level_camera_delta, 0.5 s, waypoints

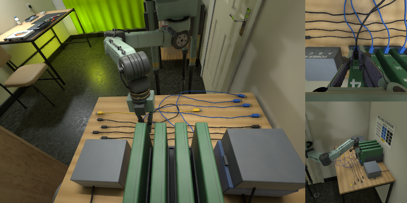R -77 467 300, -1 99 -16, 100 0 -6, 12. Camera 592, -8 74 67, 99 11 0

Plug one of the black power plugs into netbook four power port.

R499500488500500500488
